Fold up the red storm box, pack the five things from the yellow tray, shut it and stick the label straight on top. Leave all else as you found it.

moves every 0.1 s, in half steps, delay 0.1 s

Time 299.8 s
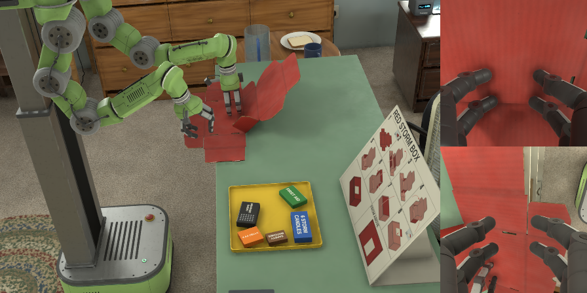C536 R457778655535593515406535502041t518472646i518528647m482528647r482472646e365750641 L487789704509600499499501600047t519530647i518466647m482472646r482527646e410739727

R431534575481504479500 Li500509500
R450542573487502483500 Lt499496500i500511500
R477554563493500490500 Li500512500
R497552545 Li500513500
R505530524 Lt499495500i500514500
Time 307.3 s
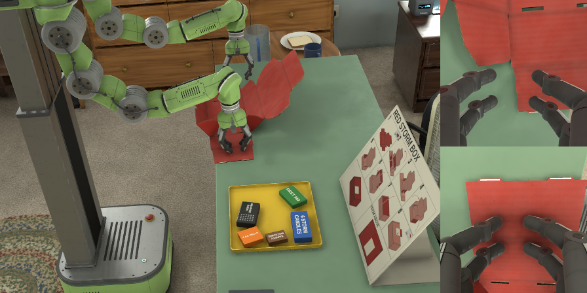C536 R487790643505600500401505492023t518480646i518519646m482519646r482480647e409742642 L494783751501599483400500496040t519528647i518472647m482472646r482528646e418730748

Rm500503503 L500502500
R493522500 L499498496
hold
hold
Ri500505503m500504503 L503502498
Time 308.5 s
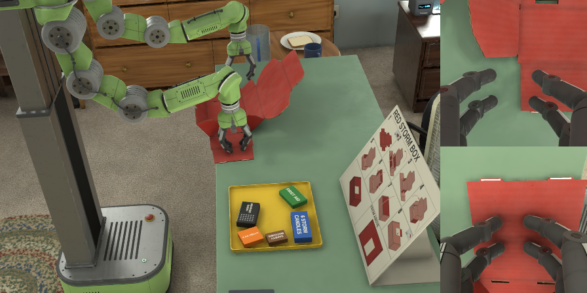C536 R488789643506600500401506492024t518480646i518519647m482520647r482480647e409741642 L495784751502599484400501492040t519528647i518472647m482472646r482528646e419729749

L514522459496500501500
Re494518502 L492506456496500501500e508498491
Re493516500 L462484461497500500500e462518486
Ri500506502m500505502 L445468464496500498500e446524486
L444466457493500498500
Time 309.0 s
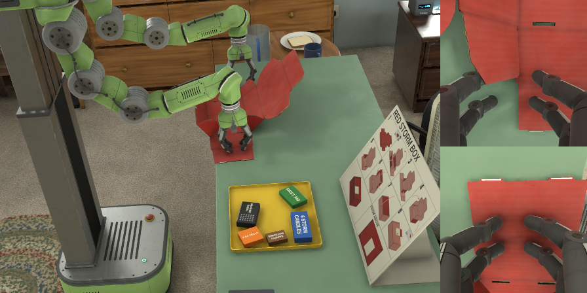C536 R488789643505600500401505492024t518480646i518520646m482520646r482480647e409743642 L494785743501598481400500492041t519528647i518471647m482472646r482528646e417731746

L459474443486500501500
Rm500505503 L478488431478500501500
L503502428472500499500i500502499
L518516431469500499500i500502500
Ri500507503 L516514455479500499500
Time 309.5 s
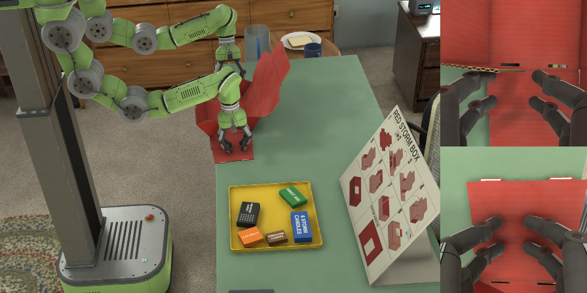C536 R487789643506600500401506492024t518480646i518519646m482520646r482480647e409742642 L485780729503595468400501492040t519528647i518472647m482472646r482528646e408733743

L506504488
L486502531504502502500
L471504565512502506500i500499500
L461506580516502508500
L458506583517500509500i500498500
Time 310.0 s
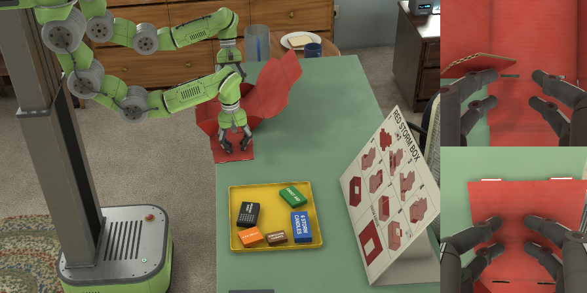C536 R488789643506600500401506492024t518480646i518520646m482520646r482480647e409742642 L485782729502593462400499492039t519528647i518474647m482472646r482528646e408734745

L452510579517500509500i500499500
L447512573517502509500
Ri500507503 L434514545517502509500e459514499
L421516515517502509500e442520487
L411516492517502509500e429522479
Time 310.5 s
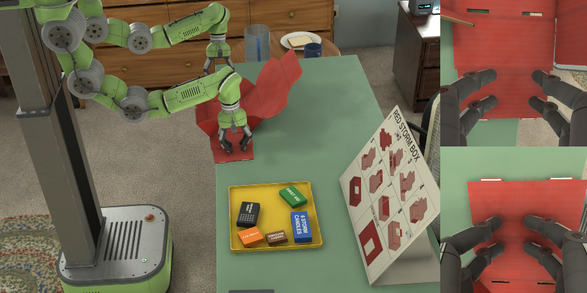C536 R488789643506600500401506492024t518480646i518520646m482520646r482480647e409742642 L471784748495597475401493492040t519528647i518472647m482472646r482528646e400735747

Re493512500 L415514482517502509500e430510478
L451510462e458504482
Ri500508503m500506503 L496506448504500502500e492502486
Re490508500 L538492461496500491500e514506495
L556484485490500480500
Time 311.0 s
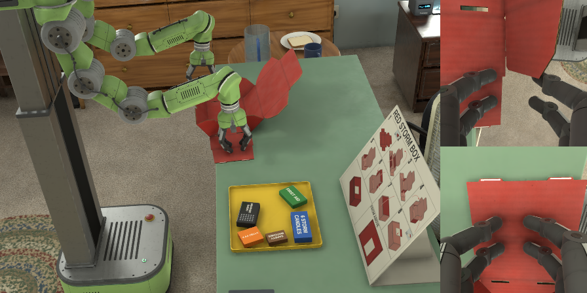C536 R487789643506600500401506492024t518480646i518519647m482519647r482480647e409743642 L456787742490599486401489492040t519528647i518472647m482472646r482528646e387738742

L544484499491498482500
Ri500508502 L518494501
hold
Lt500498500
hold
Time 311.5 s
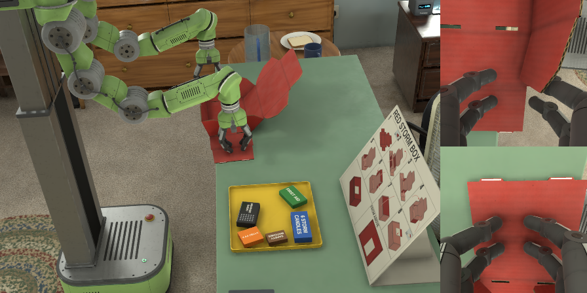C536 R488789643506600500401506492024t518480646i518520647m482520647r482480647e409742642 L465785740500598481400499492041t519529647i518472647m482472646r482528646e390739743

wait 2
Ri500508502 L500498500
Rm500507502
hold
Lt499498499
Ri500508503
L515496493498500497500
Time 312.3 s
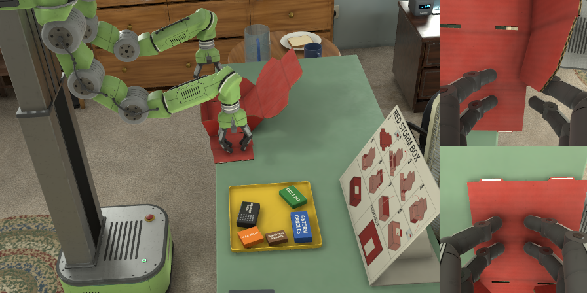C536 R488789643506600500401506492024t518480646i518520646m482520646r482480647e409742642 L464785741500598481400499492040t518528647i518472647m482472646r482528647e390739743

Rm500506503 L542490486494500489500t500498500
L558486471489500486500
L556488455485502484500t501498500
L538492438481502485500
L515496428480502490500
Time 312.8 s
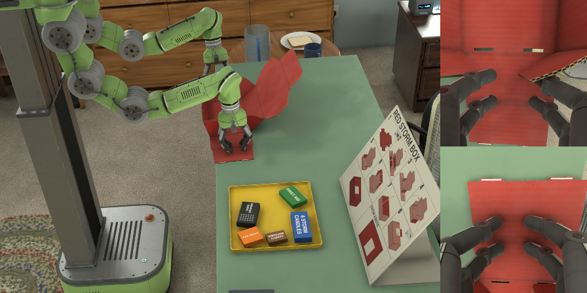C536 R488789643506600500401506492024t518480646i518520646m482520646r482480647e409743642 L475783734509596473401508493039t518528647i518472647m482472646r482528646e395739743

Ri500508503 L501500439484500495500
L497500467
L506492508504502499500
L518478544517510502500t500501500
L523460550524524502500t500495500i500505500m500505500r500495500
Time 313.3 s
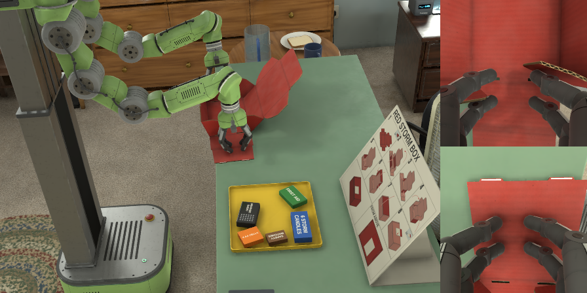C536 R488789643506600500401506492024t518480646i518520646m482520646r482480647e409743642 L477781726512594467401511494038t518526646i518472647m482472646r482528647e394740742

Rm500507504 L516446531522544499500
L508442507518558497500i500505500r500495500
L506448498516562495500t500496500i500505500m500505500r500495500
Ri500508503m500506503 L510462497512562493500t500499500i500502500m500502500r500499500
L512476499504564495500t500488496i500518494m500518494r500482494
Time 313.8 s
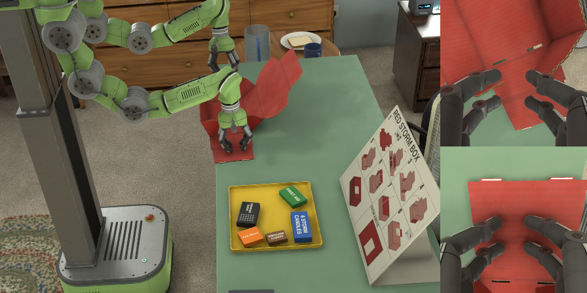C536 R488789643506600501401506491024t518480646i518520647m482520647r482480647e409742642 L480769732504598480408511538026t518520646i518478647m482478646r482521647e404731742

Re492508499 L514488502498564497500t500499500i500502500m500502500r500498500e528466504
L520492503492564496500t500494498i500510497m500510497r500490497e532464506
Re490510500 L526494501489564496500t500505502i500493503m500494503r500506503e537462509
L528496501488564497500i500495502r500505502e546468510
L533494500488564497500e552466508
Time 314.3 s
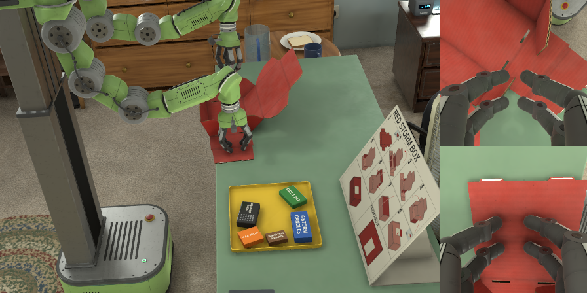C536 R488789643506600500401506492024t518480646i518520647m482520647r482480647e409742642 L485766732495597476444517581014t518516645i518485645m482486645r482514645e412724743

L538494501489564496500e559466508
L544496502488564494500e563460507
L547498502488564494500
L551498501488562494500
Rm500506502 L554498501489562496500
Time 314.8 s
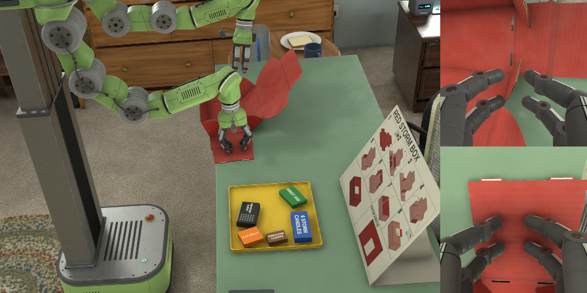C536 R488789643506600500401506492024t518480646i518520647m482520647r482480647e409743642 L495765733482594471497529596021t518519646i518481647m482482647r482519647e428714745

L543498500492550496500
Ri500508502 L522498499495526496500
hold
hold
L499500498
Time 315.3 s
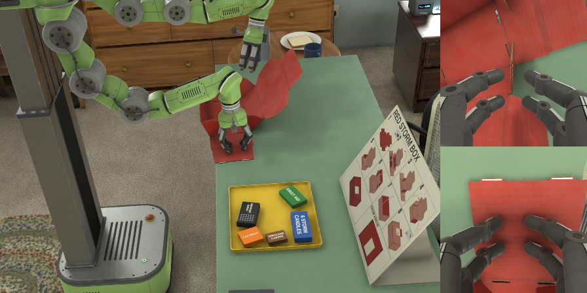C536 R488789643506600500401506492025t518480646i518521647m482521646r482480647e409743642 L502764733476593472524534591021t518519646i518481647m482482647r482519647e440706745

hold
hold
L493524488502504499500
Rm500505503 L483548478504508499500
L482556476
L487546483502502499500
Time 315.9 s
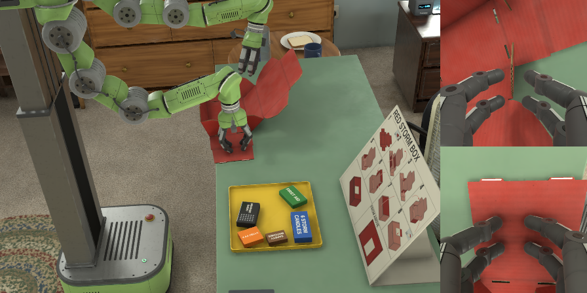C536 R488789643506600500401506492025t518480646i518520646m482520646r482480647e409743642 L501769731476593474527533591021t518519646i518481647m482482647r482519647e439710744

L487544487
L489540489t500498500i500503500m500503500r500497500
L494524492t500496500i500505500m500505500r500495500
Lt500496500i500505500m500505500r500495500
Lt500496500i500505500m500505500r500495500
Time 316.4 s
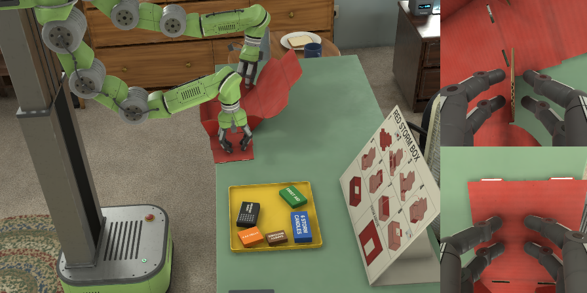C536 R488789643506600500401506492025t518480646i518520646m482520646r482480647e409743642 L498780728476594474528532591018t518517646i518483647m482484647r482517647e436717742

L500500500t500496500i500505500m500505500r500495500
Ri500507503 Lt500496500i500505500m500505500r500495500
Lt500496500i500505500m500505500r500495500
Lt500496500i500506500m500505500r500494500
Lt500496500i500506500m500505500r500494500
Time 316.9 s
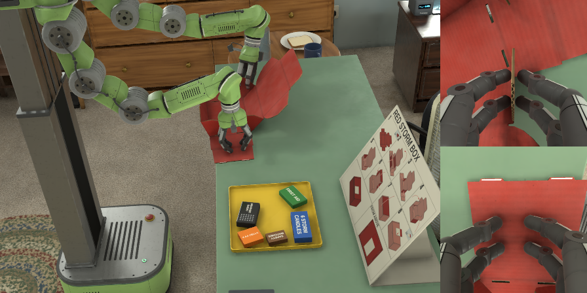C536 R488789643506600500401506492024t518480646i518520647m482520647r482480647e409743642 L498780728476594474528532591004t518511646i518490647m482491647r482510647e436717742

Lt500496500i500502499m500501499r500499499
Lt500498499i500505497m500505497r500494497
Lt500495497i500510495m500510495r500489495
Lt500492496i500515493m500515493r500485493
Lt500492496
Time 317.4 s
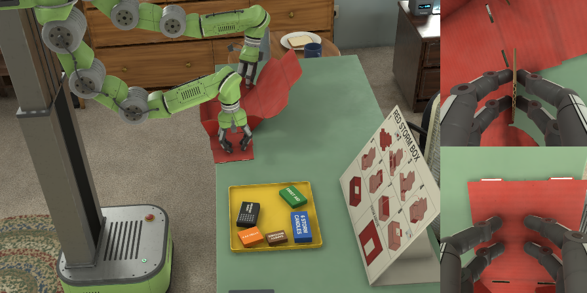C536 R488789643506600500401506492024t518480646i518520647m482520647r482480647e409743642 L498780728476594474528532591000t518508646i518493647m482493646r482508647e436717742

L498500497500500497500i500513494
L491498494505496486500m500513494
R491516502500506500500t500497500i500511502m500508502r500497499 L484498492509492476500
R483484501504528495500m500509502r500497499 L477498490511488469500
R477446503506552488500i500512502r500497500 L476500491510488467500
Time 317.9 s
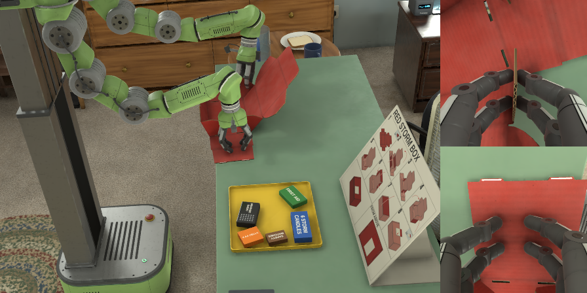C536 R488789643505600500400505493025t518479646i518520647m482520647r482480647e409743642 L497780728485596477528527592000t518508646i518494646m482493646r482507647e429724741

R478416507509568486500i500504500m500503500 L474500492510488467500
R478412517510574490500i500495498m500497498 L472504493510488467500
R479424526512574493500i500493498m500495498 L475506494507486467500
R484438532512574496500 L478508494506486465500
R490460533510574500500 L480510493506486465500
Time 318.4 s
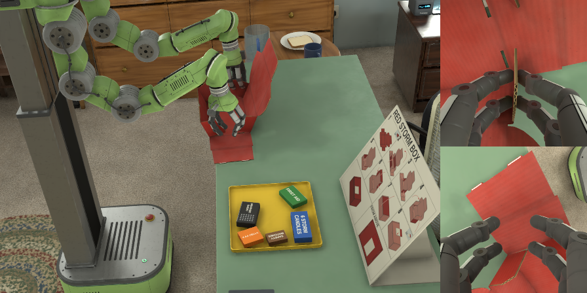C536 R483772646515599501413513548033t518477646i518526647m482525647r482477647e402740643 L492780726516598486522511597000t518508646i518494646m482493646r482507647e407739738

R496480534508574507500 L480510493506486465500
R498494534507574512500i500499500 L480512493504486466500
R500498536507574515500 L481514495504486469500
R500498540507574515500 L488512497503492480500
R502498539507570515500 L494508499501496492500
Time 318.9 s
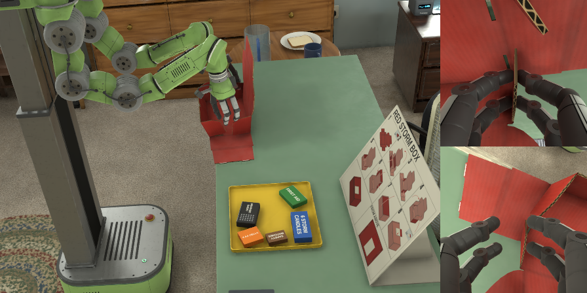C536 R482767655509600499460504592031t518477646i518523647m482524647r482477647e404732646 L488782725545589494512501599000t518508646i518494646m482493646r482507647e386749738

R502500526503544510500
R500500510501518504500
hold
hold
hold
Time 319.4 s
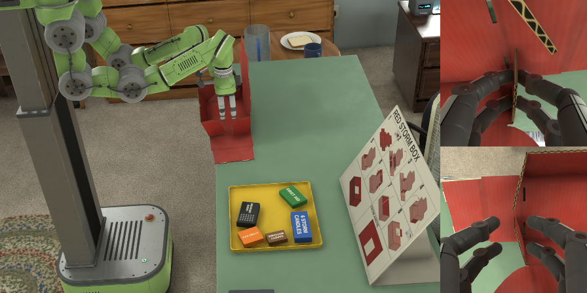C536 R482767660501600500493500600030t518477646i518523647m482523647r482477647e408726648 L488782725549587495510500600000t518508646i518494646m482493646r482507647e384750738

hold
R499532498
R498562497
R498574497500498500500
R500562503t500502500i500497500m500497500r500503500e494540499 Le503498500
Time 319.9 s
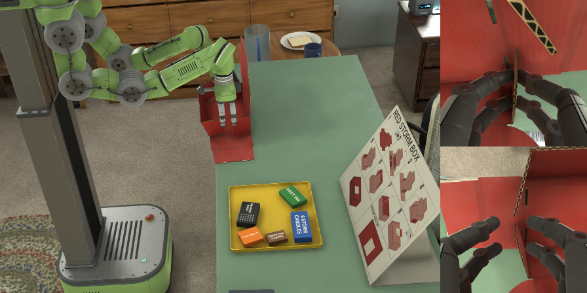C536 R482775660501600500492500600030t518477646i518523647m482523647r482477647e407729648 L488782725549587495510500600000t518508646i518494646m482493646r482507647e384750738

R498542517t500505500i500495500m500495500r500505500
R496520534
R496506544t500502499i500496499m500496499r500504499
R494506542t500506498i500491497m500491497r500510497
R496502528t500509497i500486495m500486495r500514495
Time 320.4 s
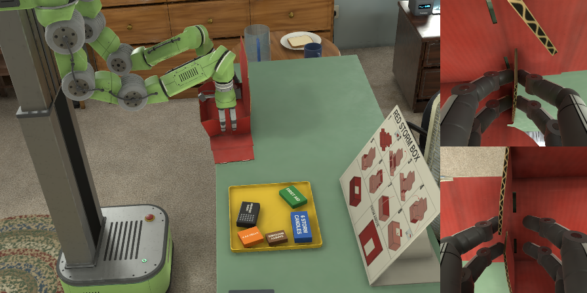C536 R481783666501600500491500600021t518481646i518518646m482518646r482482646e407735650 L487782725549587495510500600000t518508646i518494646m482493646r482507647e383750738

hold
Rt500505499i500493498m500493498
Rt500503500r500504499
Rt500503499i500498500m500496499r500505498
R499500498500500497500t500504499i500496499m500494498r500507498
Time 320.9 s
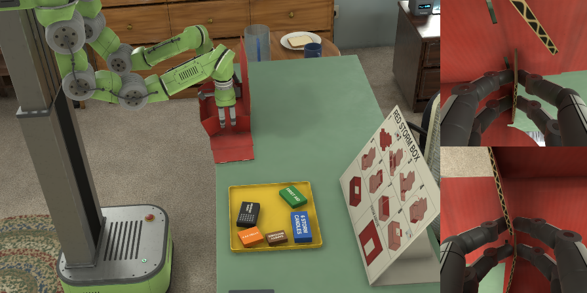C536 R481783669501600500492500600001t518489644i518507643m482508643r482492643e407735651 L487782725549587495510500600000t518508646i518494646m482493646r482507647e383750738

R497500500501502492500t500504499i500495499m500493498 L500504500500502500500
R496502501502502483500r500507498
R493502500501502479500 L502504499500502500500
R492504499500502477500r500508497 L502504499500504500500
R492506499500504477500i500495498
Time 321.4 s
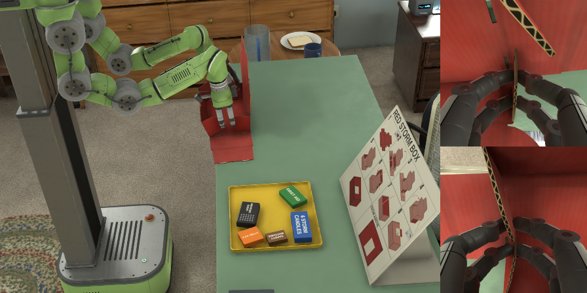C536 R481783669513599501493500600000t518490644i518506643m482507644r482492644e401738650 L488782725550587494511500599000t518508646i518494646m482493646r482507647e383750738

R493506500501504479500 L502506499500502503500
R493506500501502479500 L504504499500502503500
R493506500501502479500 L504504499500504500500
R493506500500502477500
R494506499500504477500 L500506500500504500500
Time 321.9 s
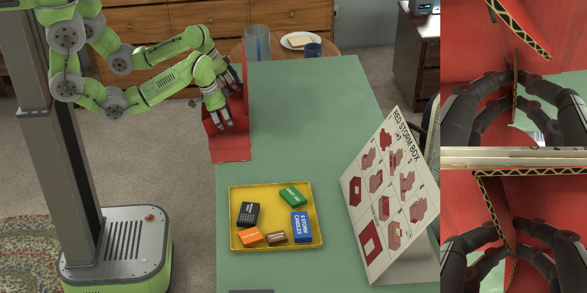C536 R480784669532595501496500600000t518490644i518506643m482508644r482492644e390744647 L488782724549587493514500599000t518508646i518494646m482493646r482507647e385750738

R493506500501502479500 L502504499
R493506500501502479500
R494506499501502479500 L502504499500502500500
R494506499501504479500 L502504499500504500500
R496508501
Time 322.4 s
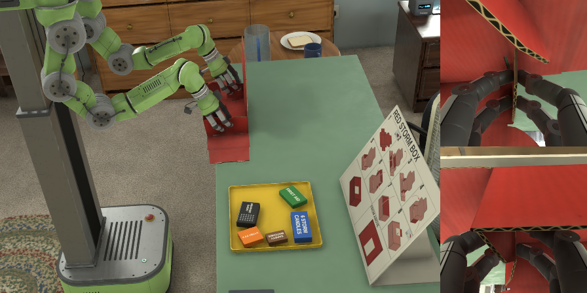C536 R480785668549587501498500600000t518490644i518506643m482508644r482492644e379748645 L489782724549587492516500599000t518508646i518494646m482493646r482507647e385750738

R496510501501500494500
R497512500 L500504500
R499514498
hold
R497510500
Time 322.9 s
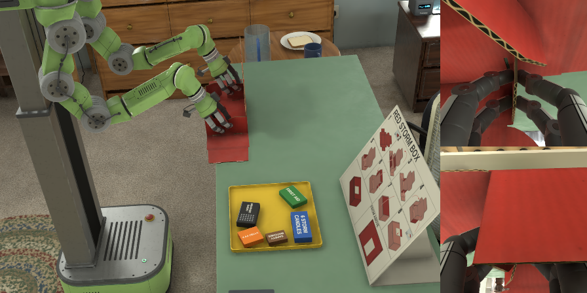C536 R479787669554584501499500600000t518490645i518506643m482508644r482493644e375750644 L489782724549587491517500599000t518508646i518494646m482493646r482507646e385750738

Rr500506498 Lt500491496i500512495
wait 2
Lt500495498i500507497m500508497r500492497
Lt500499500i500501500m500501500r500498500
L500500500t500501500i500499500m500499500r500501500
Rm500493497 Lt500501500i500498500m500499500r500501500
